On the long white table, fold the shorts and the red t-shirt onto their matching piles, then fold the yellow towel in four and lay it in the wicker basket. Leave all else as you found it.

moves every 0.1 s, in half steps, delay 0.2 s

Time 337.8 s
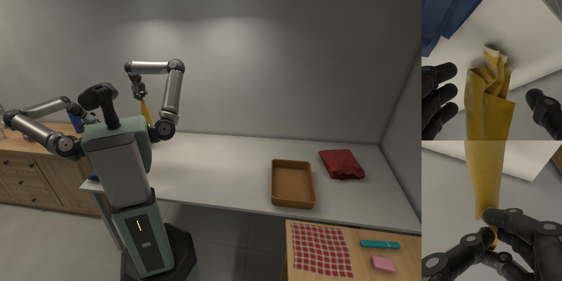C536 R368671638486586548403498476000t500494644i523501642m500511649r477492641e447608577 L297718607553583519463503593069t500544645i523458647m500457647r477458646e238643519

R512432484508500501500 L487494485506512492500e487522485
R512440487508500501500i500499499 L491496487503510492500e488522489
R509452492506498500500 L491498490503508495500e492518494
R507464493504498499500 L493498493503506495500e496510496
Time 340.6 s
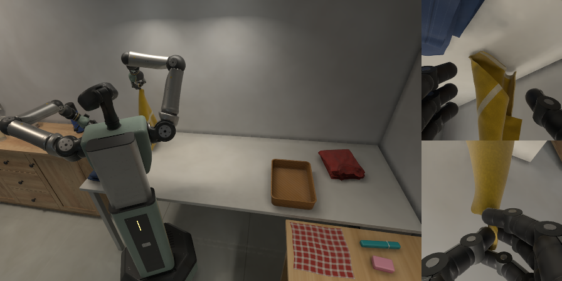C536 R370652635485582555403500474000t500494644i523500642m500511649r477492641e449601566 L292717604562576517473500596069t500544645i523458647m500457647r477458646e234649514

hold
hold
hold
hold
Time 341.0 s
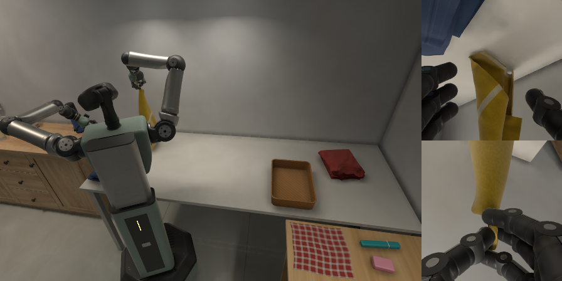C536 R370652635485582555403500474000t500494644i523500642m500511649r477492641e449601566 L292717604562576517473500596069t500544645i523458647m500457647r477458646e234649514

hold
hold
hold
hold
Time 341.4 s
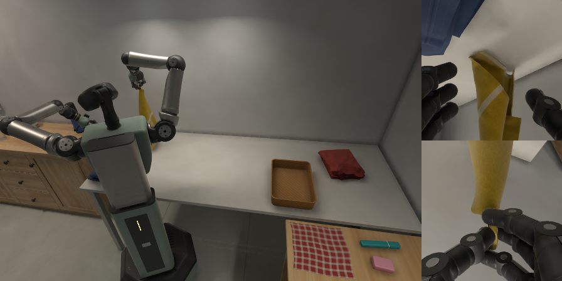C536 R370652635485582555403500474000t500494644i523500642m500511649r477492641e449601566 L292717604562576517473500596069t500544645i523458647m500457647r477458646e234649514

hold
hold
hold
hold
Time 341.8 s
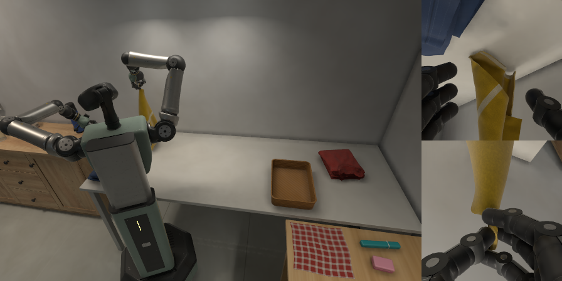C536 R370652635485582555403500474000t500494644i523500642m500511649r477492641e449601566 L292717604562576517473500596069t500544645i523458647m500457647r477458646e234649514

hold
hold
hold
hold
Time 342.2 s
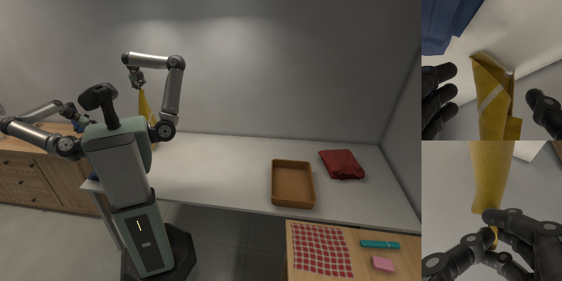C536 R370652635485582555403500474000t500494644i523500642m500511649r477492641e449601566 L292717604562576517473500596069t500544645i523458647m500457647r477458646e234649514

hold
hold
hold
hold
